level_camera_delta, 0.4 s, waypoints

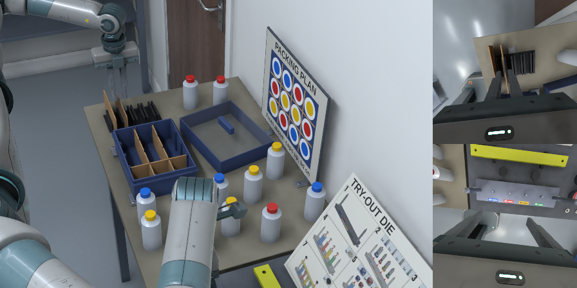R -29 1012 770, 0 100 0, 30 0 -95, 128. L -284 1127 1597, 0 100 0, 94 0 35, 19. Base. Camera 1228, 1 64 77, 100 -1 0

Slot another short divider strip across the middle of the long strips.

R500500500 L500536500500500500500 B500500500
